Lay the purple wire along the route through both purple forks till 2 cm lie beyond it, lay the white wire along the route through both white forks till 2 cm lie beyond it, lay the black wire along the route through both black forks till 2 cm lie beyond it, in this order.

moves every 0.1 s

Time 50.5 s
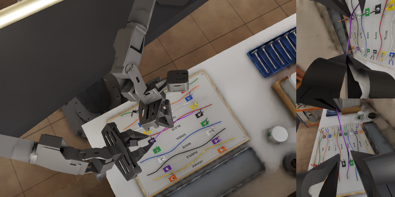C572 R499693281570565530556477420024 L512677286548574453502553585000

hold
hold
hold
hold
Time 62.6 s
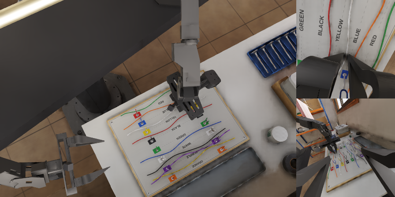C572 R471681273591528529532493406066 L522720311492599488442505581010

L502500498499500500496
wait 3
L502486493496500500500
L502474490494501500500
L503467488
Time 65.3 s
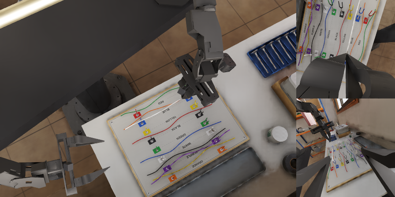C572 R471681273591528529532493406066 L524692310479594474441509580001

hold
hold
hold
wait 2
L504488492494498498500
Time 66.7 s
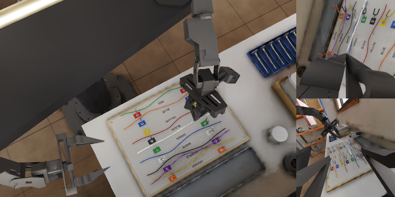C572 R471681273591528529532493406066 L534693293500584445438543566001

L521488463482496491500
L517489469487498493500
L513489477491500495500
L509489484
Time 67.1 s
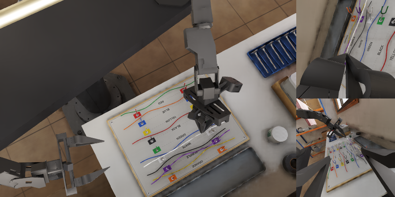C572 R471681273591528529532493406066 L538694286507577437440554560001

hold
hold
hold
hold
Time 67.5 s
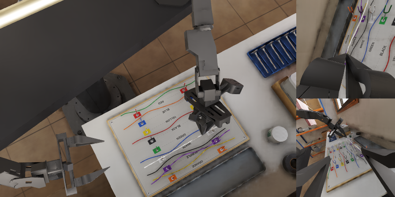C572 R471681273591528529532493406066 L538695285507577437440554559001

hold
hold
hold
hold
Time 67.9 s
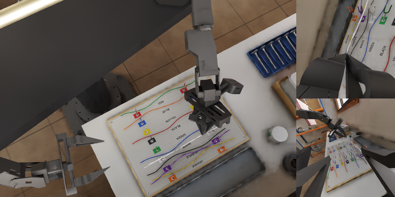C572 R471681273591528529532493406066 L538695285507577437440554559001

hold
hold
hold
L504487493496501499500
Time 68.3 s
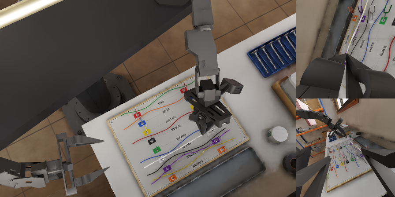C572 R471681273591528529532493406066 L538695285507577437440554559001

L505489492496502499500
L506491492496502499500
L507491492496502499500
L507490492
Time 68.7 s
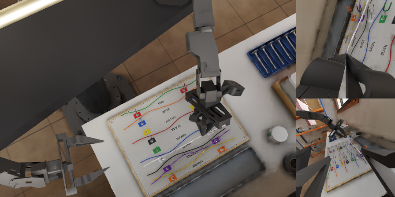C572 R471681273591528529532493406066 L539696284506577436443555561001

hold
hold
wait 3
L504492497497500499500
L504498500498500500500
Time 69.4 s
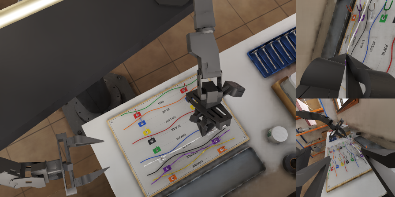C572 R471681273591528529532493406066 L539696284505577436443555561001

L504503501
L504506503
L504507501499499499500
L503508500
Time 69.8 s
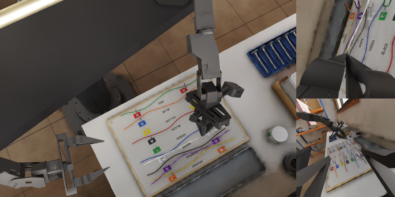C572 R471681273591528529532493406066 L539699285505577436443555561001

L502509499
L500509498
L498506495499501498500
L495502493501503496500
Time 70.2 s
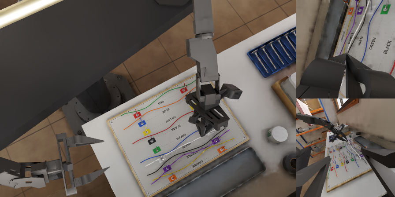C572 R471681273591528529532493406066 L540704285506577437443555561001

L493498493502505494500
L493493491501506493500
L494490491500504494500
hold
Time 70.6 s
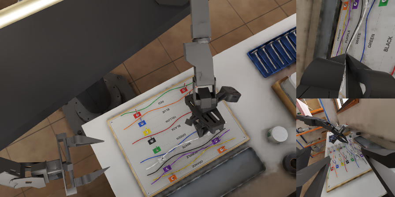C572 R471681273591528529532493406066 L539707285508580440450555567001

hold
L498488493497501499500
hold
hold
L498487493497501500510
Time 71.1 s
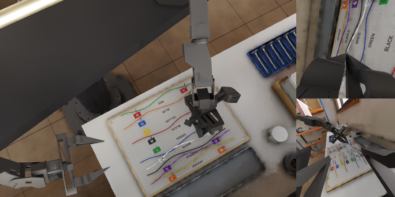C572 R471681273591528529532493406066 L539707285509580441451555567001

hold
hold
hold
hold
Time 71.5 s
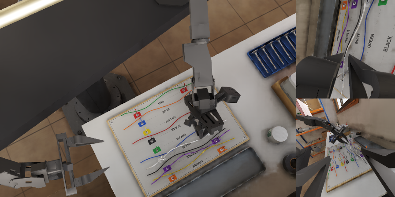C572 R471681273591528529532493406066 L538707285508580441451555568011

hold
hold
hold
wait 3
L498476493497501500500
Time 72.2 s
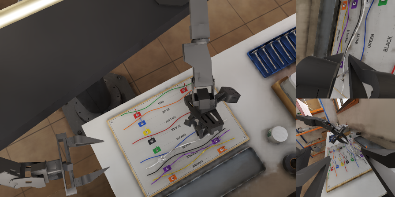C572 R471681273591528529532493406066 L538707285508581441451554568011

L498468494499502501500
L500469494505501502500
L503473494510500504500
L506479491514500505500
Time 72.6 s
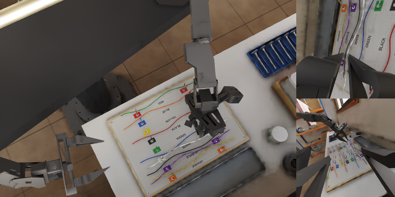C572 R471681273591528529532493406066 L537703285505586449450546573011

L509489489516500506500
L510491486517500506500
L510492485517501506500
L508495485515501505500
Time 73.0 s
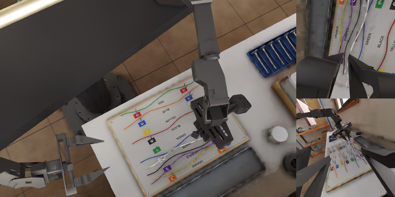C572 R471681273591528529532493406066 L539704282498595469448526581011

L507500487513501505500
L506506491510501505500
L505510493508501504500
L505509495505500503500
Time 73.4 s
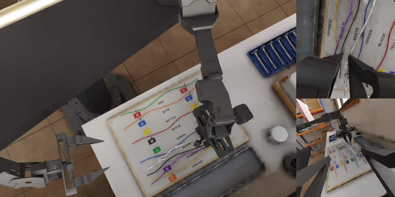C572 R471681273591528529532493406066 L540709280493598482448512585011

L504506495502500502500
L503499496500500501500
L503492495
hold
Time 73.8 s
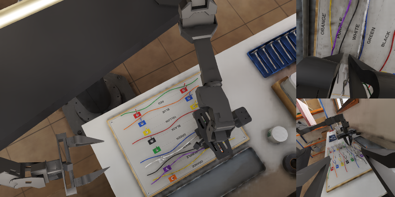C572 R471681273591528529532493406066 L540714280491599486448507585011

hold
hold
hold
hold
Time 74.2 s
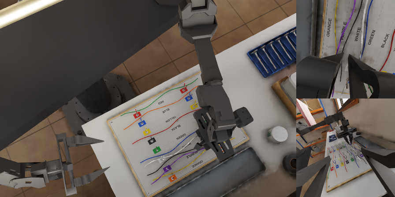C572 R471681273591528529532493406066 L540714280491599486448507585011

hold
L504489493496500499500
L506492491496501499500
L507496488496502498500
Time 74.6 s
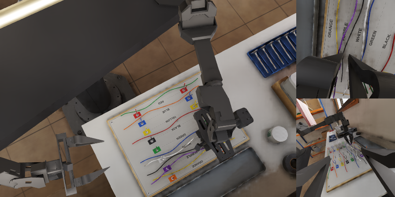C572 R471681273591528529532493406066 L540714279492598485449509585011

L508500488
L507504491
L506506494
L504519498
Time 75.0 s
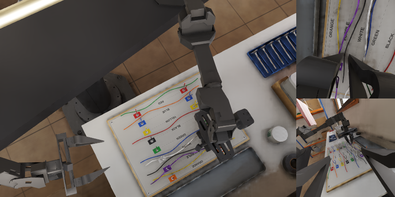C572 R471681273591528529532493406066 L541711276493598480450514585011

L503528501
hold
L503521500
hold
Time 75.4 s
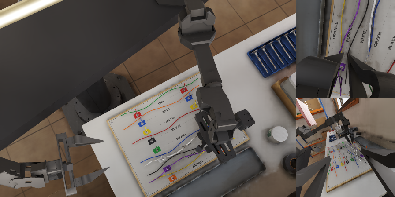C572 R471681273591528529532493406066 L542712276493598480450514585011

R502489500500500497500 L501484496497500500500
L500489498
hold
hold
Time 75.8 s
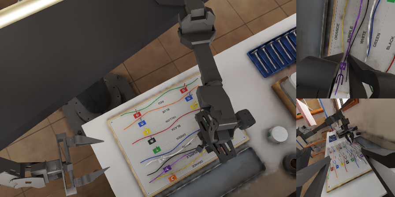C572 R471681273591528529532493406066 L541712275493598480450514585011

hold
hold
L500494497498499500500
L499500497
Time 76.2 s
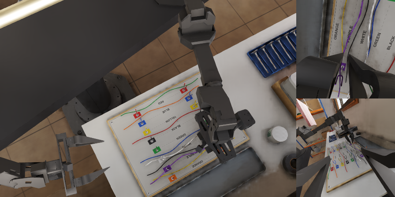C572 R471681273591528529532493406066 L541712276493598480450513585011

L498504498499499500500
L498503499499499500500
L498496498
L497494498498499500500
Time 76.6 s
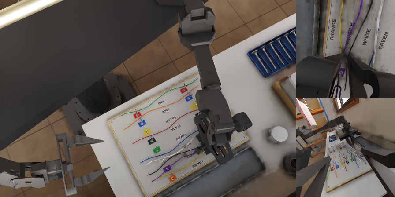C572 R471681273591528529532493406066 L541720277492598483449511585011

L497488496
L496490497498500500500
L496494499499500500500
L496498500500500500500
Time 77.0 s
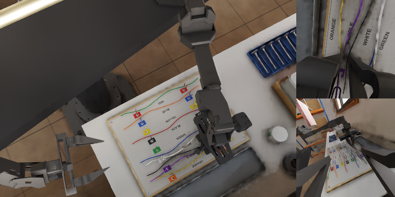C572 R471681273591528529532493406066 L541719276492598482448512585011

L496500499
L496502500
L496502500501500500500
hold
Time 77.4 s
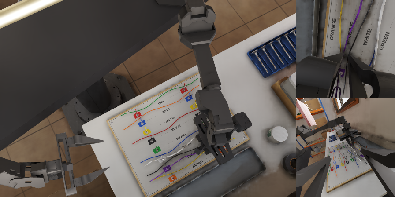C572 R471681273591528529532493406066 L541718276493598481448512585011

hold
hold
L496504501501500500500
hold
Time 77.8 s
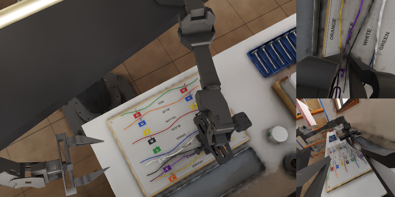C572 R471681273591528529532493406066 L541719276493598482448511585011

hold
hold
hold
L496502501500500500495
hold
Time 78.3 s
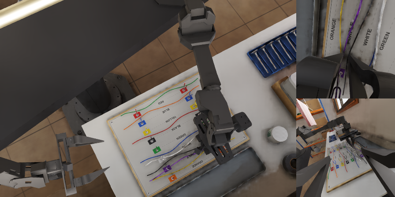C572 R471681273591528529532493406066 L541719276493598482448511585011

L496501500500500500500
hold
hold
hold
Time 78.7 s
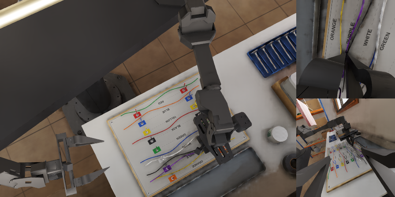C572 R471681273591528529532493406066 L541719276493598482448512585002

hold
L496489498498500500500
L496478497496499501500
L495471498495498501500
L493465499494497501500
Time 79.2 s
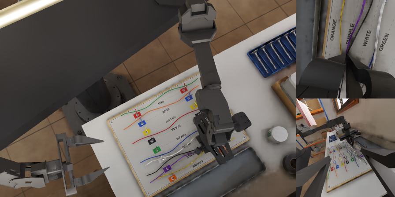C572 R471681273591528529532493406066 L541720277492598483447510584002

L494460500494497501500
L495455500494498501500
L498452500493499502500
L502449502493500503500
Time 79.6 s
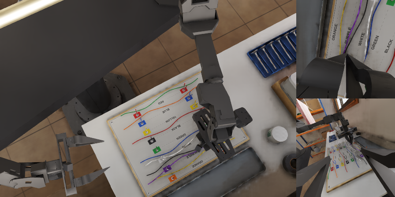C572 R471681273591528529532493406066 L539714279490598481445511583002

L505441502491500505500
L507435502491500506500
L508433502490499506500
L506434502490499506500
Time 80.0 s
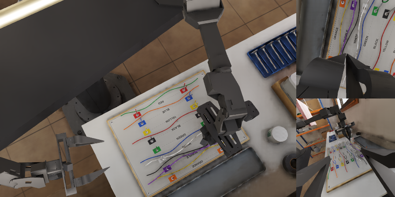C572 R471681273591528529532493406066 L540702280484596476444511582002

L504435498488499505500
L503440496489500504500
L503452496491500502500
L503461496
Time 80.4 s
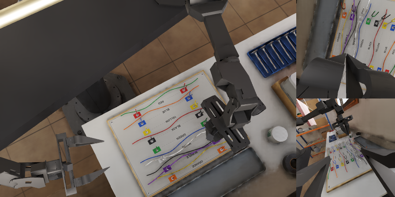C572 R471681273591528529532493406066 L541692280479593471443513581002

hold
L503469496493500499500
hold
hold
L500478497494500497509
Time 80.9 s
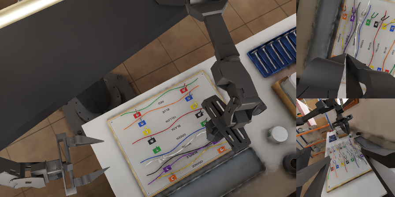C572 R471681273591528529532493406066 L541691279479593470443513581002

L498487498495501496500
L497499499497502494500
L494509499498503492500
L493517498499504491500
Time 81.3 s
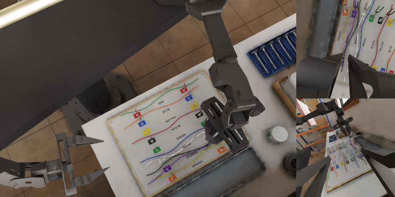C572 R471681273591528529532493406066 L541697280483594471444515581011

L494524498500503490500
L496524499500502490500
L498525500501501491500
L498521500500500493500
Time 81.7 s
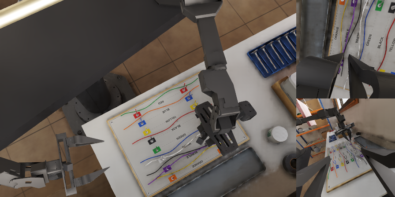C572 R471681273591528529532493406066 L540707280492596473447519583011

L498513499500500495500
L498504498
hold
hold
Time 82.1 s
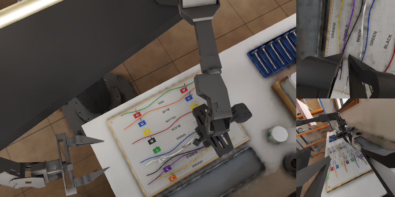C572 R471681273591528529532493406066 L540712280496597475448520583011

L498494497498500499500
hold
hold
L498492496499502499500
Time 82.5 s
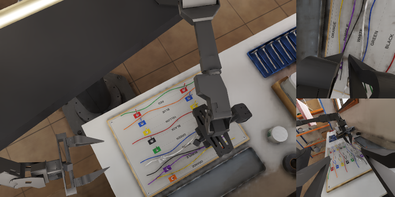C572 R471681273591528529532493406066 L541712280496597474448520583011

L499492494499503499500
L502495493500503499500
L504497491499503499500
L506499490499502500500
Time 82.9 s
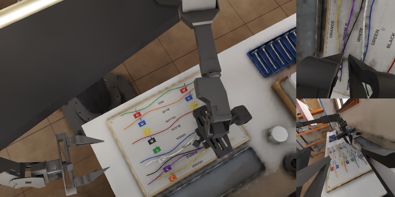C572 R471681273591528529532493406066 L541714280496597477450518585011

L507498489499501500500
L508495489
L508492489
L506490491
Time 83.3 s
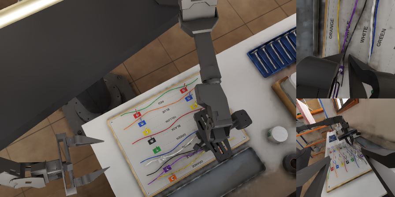C572 R471681273591528529532493406066 L541718278495598479451516586011

L505488492497500500500
hold
L504487494
hold
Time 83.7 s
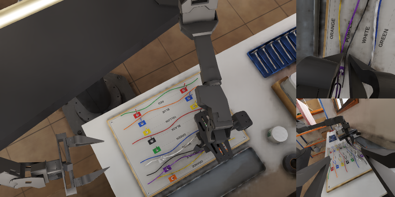C572 R471681273591528529532493406066 L542718278495598479451515586011

L504488495
L504491495497499500500
L503495496497498500500
L503498497
L503500498498497500500
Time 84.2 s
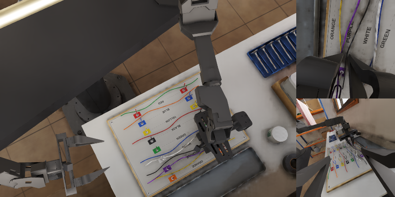C572 R471681273591528529532493406066 L542719277495598479450516585011

L503498498
L503499498
hold
hold
hold
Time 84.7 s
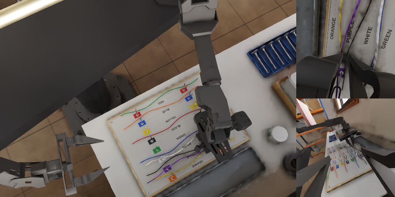C572 R471681273591528529532493406066 L542719277495597478449516585011

L503499498499499500494
hold
L503499498
hold
